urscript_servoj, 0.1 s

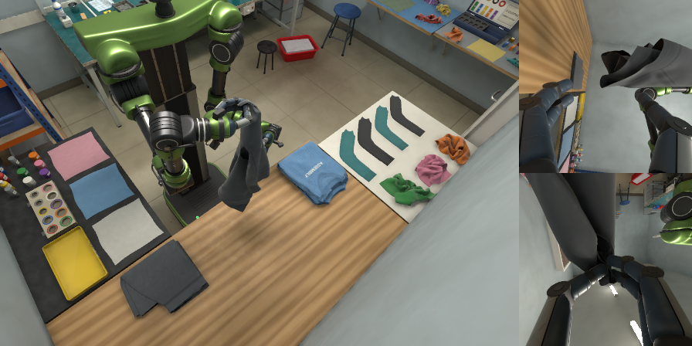R joints 8 64 107 71 -96 -106, 534 -49 1585, -25 95 -21, -97 -26 0, 0, tips 0 -6 142, 12 11 146, -12 10 146. L joints 30 -17 102 127 -94 88, 416 153 1049, 47 -88 -5, 5 -3 100, 92, tips 0 55 146, 12 -54 147, -12 -54 146. Torso joints 687. Base. Camera 982 -423 2160, -37 39 -84, 65 76 7
servoj([0.1312, 1.1189, 1.8755, 1.2338, -1.6814, -1.8521]) # right
rq_move(255) # right
set_thumb([0.000, -0.006, 0.142]) # right
set_index([0.012, 0.011, 0.146]) # right
set_middle([-0.012, 0.010, 0.146]) # right
servoj([0.5266, -0.3003, 1.7752, 2.2175, -1.6463, 1.5381]) # left
rq_move(70) # left
set_thumb([0.000, 0.055, 0.146]) # left
set_index([0.012, -0.054, 0.147]) # left
set_middle([-0.012, -0.054, 0.146]) # left
set_torso([0.687])
set_base([0.000, 0.000, 0.0000])

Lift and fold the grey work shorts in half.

servoj([0.1396, 1.1307, 1.8669, 1.2434, -1.6823, -1.8485]) # right
set_thumb([0.000, 0.010, 0.134]) # right
set_index([0.012, -0.005, 0.138]) # right
set_middle([-0.012, -0.007, 0.138]) # right
servoj([0.4788, -0.2767, 1.7306, 2.2512, -1.6091, 1.6631]) # left
rq_move(65) # left
set_index([0.012, -0.054, 0.146]) # left
set_middle([-0.012, -0.056, 0.146]) # left
set_base([0.000, 0.000, 0.0001])
